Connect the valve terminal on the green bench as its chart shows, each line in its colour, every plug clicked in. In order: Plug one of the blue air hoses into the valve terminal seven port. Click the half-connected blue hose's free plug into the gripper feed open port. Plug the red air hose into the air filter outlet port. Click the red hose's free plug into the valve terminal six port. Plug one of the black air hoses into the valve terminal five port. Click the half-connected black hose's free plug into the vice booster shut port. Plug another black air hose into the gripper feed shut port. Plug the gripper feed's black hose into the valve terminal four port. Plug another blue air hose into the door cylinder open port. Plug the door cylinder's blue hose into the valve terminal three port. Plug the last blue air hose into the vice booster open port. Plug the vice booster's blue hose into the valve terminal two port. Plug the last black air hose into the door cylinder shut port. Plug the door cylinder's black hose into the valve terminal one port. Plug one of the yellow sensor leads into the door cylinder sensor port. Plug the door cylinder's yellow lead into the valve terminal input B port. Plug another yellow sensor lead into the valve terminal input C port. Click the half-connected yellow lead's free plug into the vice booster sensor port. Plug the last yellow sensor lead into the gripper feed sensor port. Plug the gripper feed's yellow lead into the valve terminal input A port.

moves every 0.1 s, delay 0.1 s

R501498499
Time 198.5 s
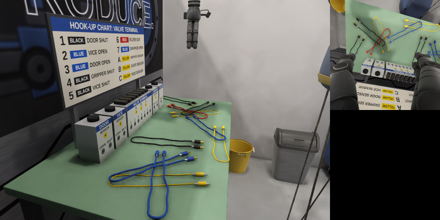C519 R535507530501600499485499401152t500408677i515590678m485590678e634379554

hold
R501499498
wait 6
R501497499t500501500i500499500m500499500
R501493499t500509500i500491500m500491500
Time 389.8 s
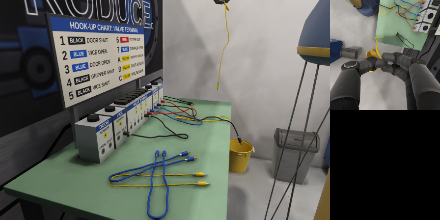C519 R584452590500600500402500518000t500495656i515501658m485501658e690350562

hold
R500505497
R499513496
R498520494
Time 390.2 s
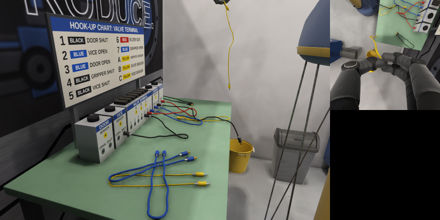C519 R584453590500600500402500518000t500495656i515501658m485501658e690350562

R498524493
R498531491
R498536490
R498539488
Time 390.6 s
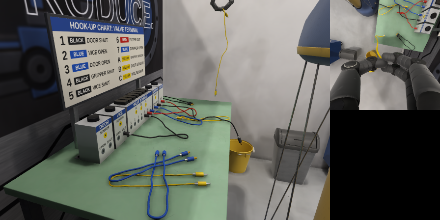C519 R583464587500600500402500518000t500495656i515501658m485501658e689355567

R498540486
R498541485
R498541484
R499541483
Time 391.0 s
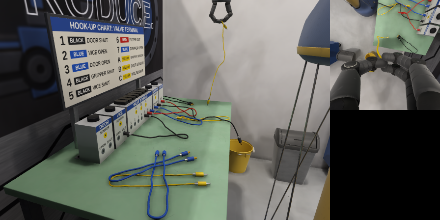C519 R582481582500600500402500518000t500495656i515501658m485501658e687364574

R499540483
R500541482
R499540482
R500539482
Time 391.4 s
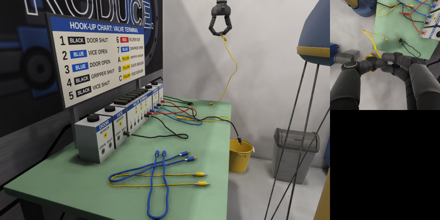C519 R581497577500600500402500518000t500495656i515501658m485501658e682372580

R500540482
R499541483
R498541486
R497542489
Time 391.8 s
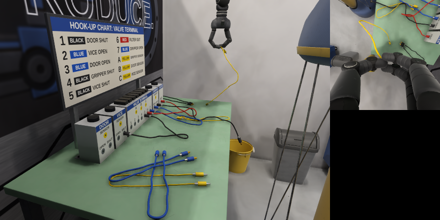C519 R581515569500600500402500518000t500495656i515501658m485501658e675380586

R496543491
R495543494
R494542497
R493542499
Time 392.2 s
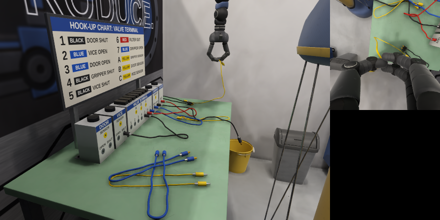C519 R578536566501600499402501518000t500495656i515501658m485501658e665391592

R493542501
R493542503
R493542504
R493541504
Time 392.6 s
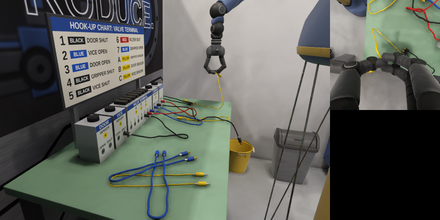C519 R575553566501600499402501518000t500495656i515501658m485501658e655402597

R493542504
R493542505
R493541505501500501500
R495540506
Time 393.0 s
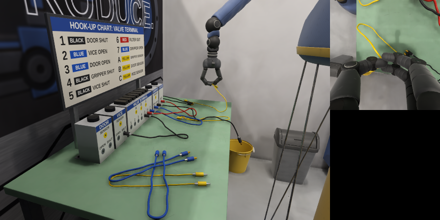C519 R572571568500600499402501518000t500495656i515501658m485501658e646415600

R496537507
R497534507
R499529506
R499524506
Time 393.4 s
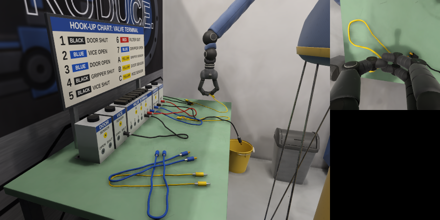C519 R569591572500600499402500518000t500495656i515501658m485501658e640426601

R499520505
R500516504
R501513502
R501506502
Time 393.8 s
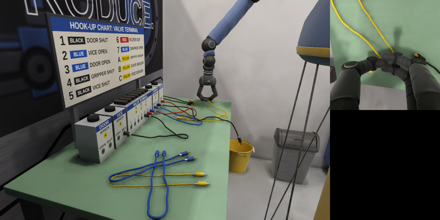C519 R568600574500600500402500518000t500495656i515501658m485501658e636432602

R501501500
hold
hold
hold
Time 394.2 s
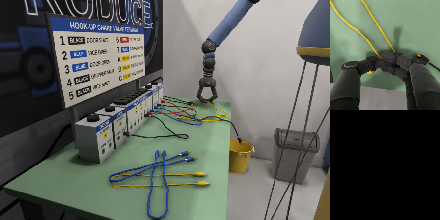C519 R568603575500600500402500518000t500495656i515501658m485501658e636434602

hold
R501498500
hold
hold
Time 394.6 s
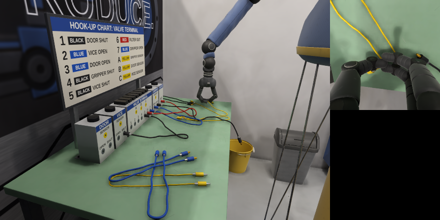C519 R568603575500600500402500518000t500495656i515501658m485501658e636433602

R501499499
hold
hold
hold
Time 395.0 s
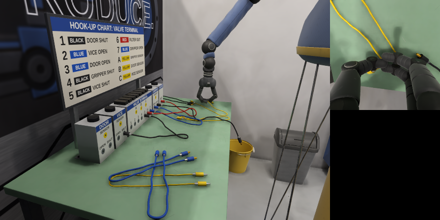C519 R568603575500600500402500518000t500495656i515501658m485501658e636433602

Rt500512492i500491493m500490493
Rt500497499i500506498m500505499
Rt500483504i500515501m500515501
Rt500478505i500522502m500522502
Rt500476507i500522503m500525504
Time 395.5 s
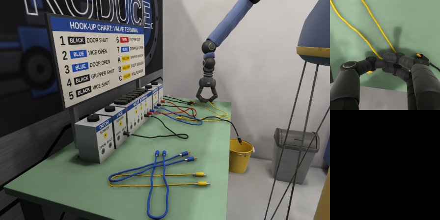C519 R568603575500600500402500518000t500494654i515505657m485503656e636433602

Rt500489501i500512502m500514502
Rt500498499m500505501
Rt500502498i500500501m500499500
Ri500499500
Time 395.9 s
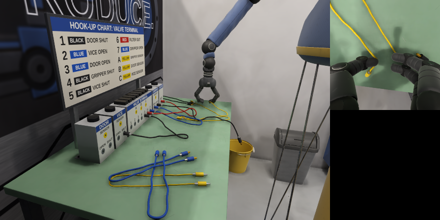C519 R568603575500600500402500518030t500473659i515525661m485525660e636433602

hold
hold
R501489500
R500481500500499500500
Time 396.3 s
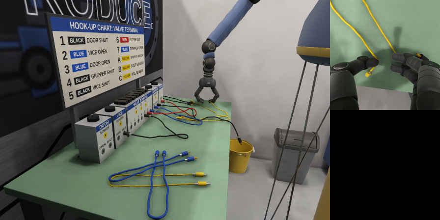C519 R568602575500600500402500518028t500474658i515524661m485524660e636433602

R500476502500492500500
R500478505500484500500
R499481513500475500500
R499485518500470499500
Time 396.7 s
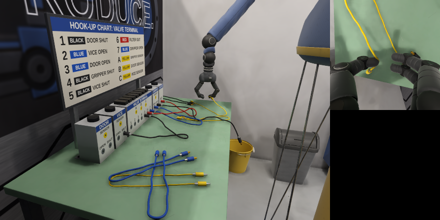C519 R568594577499600500400499502027t500474658i515524661m485524660e639427601

R499492518500476499500
R499498515500485500500
R500500508501493500500
R501499502501497500500
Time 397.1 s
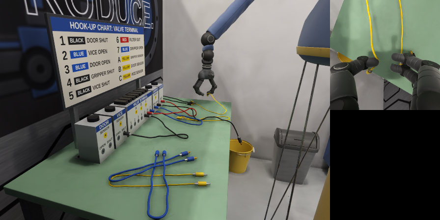C519 R567591584500600499404500473027t500474658i515524661m485524660e640424601

hold
hold
hold
hold
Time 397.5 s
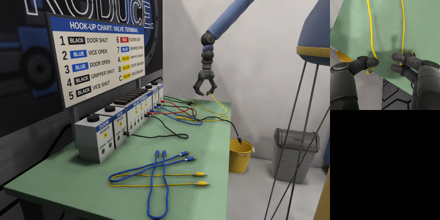C519 R567592585500600500405500470027t500474658i515524661m485524660e640424601

R502499498
R502504492
R503509485
R504513480
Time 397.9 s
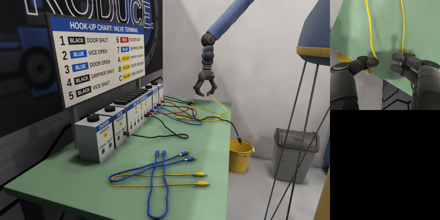C519 R567593583500600500405500470027t500474658i515524661m485524660e640425601

R505514478
R504513480
R503509485
R502504491
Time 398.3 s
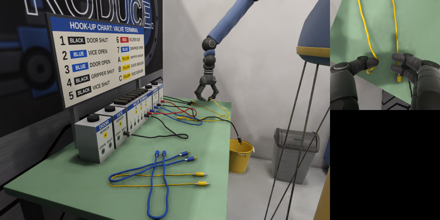C519 R569599575500600500405500470027t500474658i515524661m485524660e637430602

hold
hold
hold
R501499499
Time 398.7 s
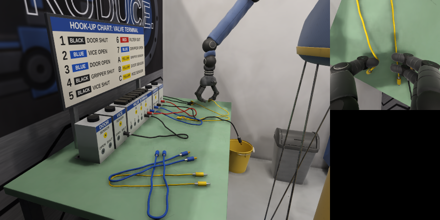C519 R569600574500600500405500470027t500474658i515524661m485524660e636431602

Rt500492500i500509499m500509500
Rt500488505i500517509m500516509
Rt500486509i500515509
Rm500510507
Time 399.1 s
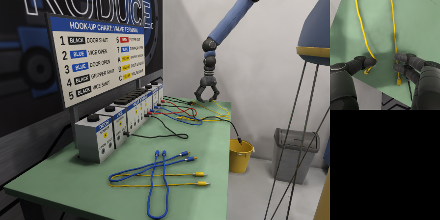C519 R569600574500600500405500470047t500465661i515535665m485535665e636432602

Ri500503502
Ri500501501
hold
hold
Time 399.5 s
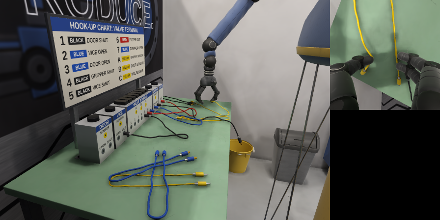C519 R569600574500600500405500470059t500459668i515541669m485541669e636431602

hold
Rt500499501
Rt500499501
hold
